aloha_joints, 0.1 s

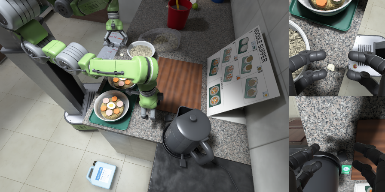R joints 28 -1 81 33 135 129 33, 533 -424 915, 16 -5 -99, 28 96 0, 59, tips 18 -38 147, 18 37 147, -18 37 147, -18 -37 147. L joints -17 -57 93 78 72 -131 75, 352 7 897, 1 -42 -91, -100 -2 0, 33, tips 18 25 130, 18 -25 130, -18 -24 131, -18 25 131. Torso joints 654. Base. Camera 481 -696 1488, 3 51 -86, 100 -4 1
[-0.305, -0.989, 1.615, 1.369, 1.260, -2.295, 1.307, 0.26, 0.018, 0.025, 0.130, 0.018, -0.025, 0.130, -0.018, -0.024, 0.131, -0.018, 0.025, 0.131, 0.481, -0.023, 1.422, 0.568, 2.365, 2.256, 0.568, 0.47, 0.018, -0.038, 0.147, 0.018, 0.037, 0.147, -0.018, 0.037, 0.147, -0.018, -0.037, 0.147, 0.654, 0.000, 0.000, 0.000]

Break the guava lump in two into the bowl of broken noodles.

[-0.347, -1.042, 1.617, 1.424, 1.136, -2.248, 1.441, 0.27, 0.019, 0.025, 0.130, 0.018, -0.025, 0.130, -0.018, -0.024, 0.131, -0.018, 0.025, 0.130, 0.480, -0.023, 1.421, 0.568, 2.365, 2.256, 0.569, 0.47, 0.018, -0.038, 0.147, 0.018, 0.038, 0.147, -0.018, 0.038, 0.147, -0.018, -0.038, 0.147, 0.654, 0.000, 0.000, 0.000]
